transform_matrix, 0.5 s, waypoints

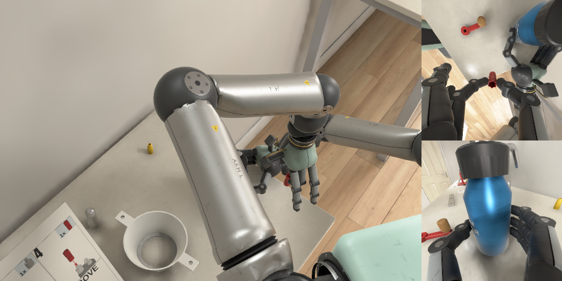R 529 125 53, -29 95 -9, 96 29 0, 62, tips 0 -42 144, 23 38 146, 0 38 146, -23 38 146. L 452 21 153, 0 -1 -100, 99 13 0, 12, tips 0 17 144, 23 -78 145, 0 -13 146, -23 -78 145. Base. Camera -87 417 1139, 56 -20 -80, -28 -96 4
right matrix: -0.024 0.956 -0.293 0.529 0.090 0.294 0.951 0.125 0.996 -0.003 -0.094 0.053; gripper: 0.062; thumb: 0.000 -0.042 0.144; index: 0.023 0.038 0.146; middle: 0.000 0.038 0.146; ring: -0.023 0.038 0.146
left matrix: -0.126 0.992 0.004 0.452 0.992 0.126 -0.005 0.021 -0.006 0.003 -1.000 0.153; gripper: 0.012; thumb: 0.000 0.017 0.144; index: 0.023 -0.078 0.145; middle: 0.000 -0.013 0.146; ring: -0.023 -0.078 0.145
base: 0.000 0.000 0.000

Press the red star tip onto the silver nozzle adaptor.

right matrix: -0.022 0.956 -0.293 0.529 0.092 0.294 0.951 0.125 0.995 -0.006 -0.095 0.053; gripper: 0.048; thumb: 0.000 -0.008 0.135; index: 0.023 0.019 0.143; middle: 0.000 0.019 0.143; ring: -0.023 0.019 0.143
left matrix: -0.126 0.992 -0.001 0.491 0.992 0.126 -0.003 0.103 -0.003 -0.001 -1.000 0.234; gripper: 0.000; thumb: 0.000 0.004 0.139; index: 0.023 -0.079 0.145; middle: 0.000 0.008 0.136; ring: -0.023 -0.077 0.145
